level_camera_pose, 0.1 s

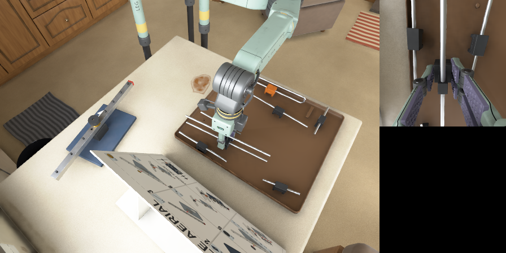R 78 624 351, 0 100 0, 52 0 86, 27. Base. Camera 671, -4 84 54, 100 4 0
R519656338500600500552500586027 B500500500

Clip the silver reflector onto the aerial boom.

R513648340500600500552500586016
